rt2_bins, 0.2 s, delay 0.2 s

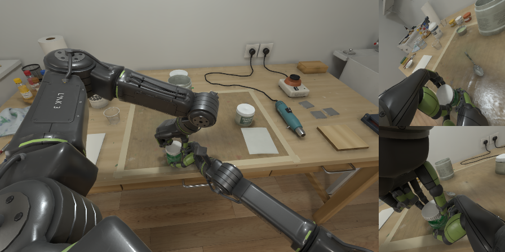R 373 346 801, -36 76 -54, 90 44 2, 29, tips 15 16 124, 15 76 125, 6 44 63, -10 43 56, -22 42 51. L 372 351 856, -1 0 -100, 17 -99 0, 48, tips 16 -14 124, 24 -77 126, 7 -77 125, -10 -43 56, -22 -42 51. Camera 87 55 1314, 58 46 -67, 63 -78 0

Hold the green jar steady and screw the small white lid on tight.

0 128 128 128 128 128 128 216 128 126 129 128 130 130 128 129 127 128 128 128 128 128 128 128 128 122 128 128 128 166 127 129 129 128 128 128 128 128 128 128 128 128 128 128 128
